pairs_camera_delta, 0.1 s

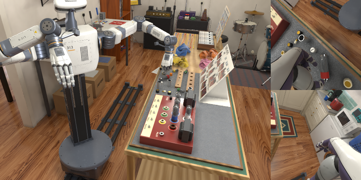R -295 -50 954, -2 86 51, 50 45 -74, 96, tips 15 -12 123, 21 106 124, 4 106 125, -13 107 122, -28 104 102. L 226 -147 1612, 20 60 78, 40 -77 49, 25, tips 15 -20 124, 15 -74 125, 7 -44 74, -10 -40 66, -21 -39 60. Base. Camera 788, 2 -86 -51

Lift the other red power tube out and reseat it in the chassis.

R: position x=+0 y=+0 z=+0 | L: position x=-1 y=+0 z=-1 rotation rx=+3.3 ry=+8.4 rz=+4.3 grip=-1 thumb thumb_x=+0 thumb_y=+0 thumb_z=+0 index index_x=+0 index_y=+0 index_z=+0 middle middle_x=+0 middle_y=+0 middle_z=+0 ring ring_x=+0 ring_y=+0 ring_z=-1 little little_x=+0 little_y=+0 little_z=+0 | base forward=+0 left=+0 turn_left=+0.0
